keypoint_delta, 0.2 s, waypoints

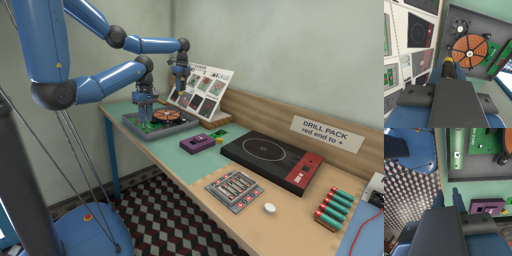R -179 324 746, 0 100 0, 65 0 76, 24. L -46 251 1046, 0 100 0, -72 0 -69, 30. Base. Camera 1295, 3 43 90, 100 -7 0

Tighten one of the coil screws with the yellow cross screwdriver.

R500500500 L499500501530501516470501485
